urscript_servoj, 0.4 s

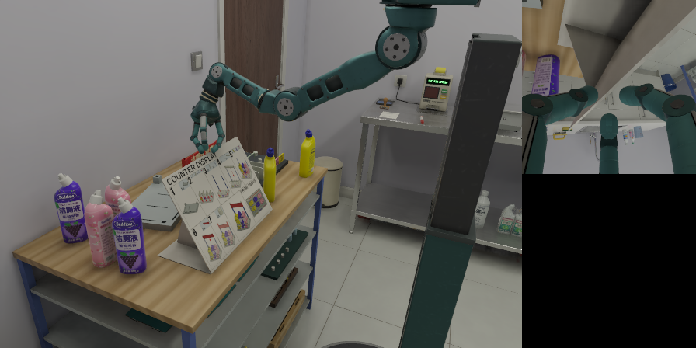R joints 5 51 60 24 -91 -164, 611 70 282, -33 51 -80, -92 1 39, 26, tips 0 -22 153, 18 11 152, -18 11 152. Torso joints 838. Base. Camera -42 1054 718, 39 -83 -41, -90 -43 2
servoj([0.0847, 0.8891, 1.0396, 0.4222, -1.5882, -2.8548])
rq_move(210)
set_thumb([0.000, -0.022, 0.153])
set_index([0.018, 0.011, 0.152])
set_middle([-0.018, 0.011, 0.152])
set_torso([0.838])
set_base([0.000, 0.000, 0.0000])

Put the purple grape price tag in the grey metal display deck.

servoj([0.0627, 0.8265, 1.0816, 0.4148, -1.5610, -2.8438])
set_thumb([0.000, -0.022, 0.152])
set_index([0.019, 0.010, 0.152])
set_middle([-0.019, 0.010, 0.152])
set_base([0.000, 0.000, 0.0005])
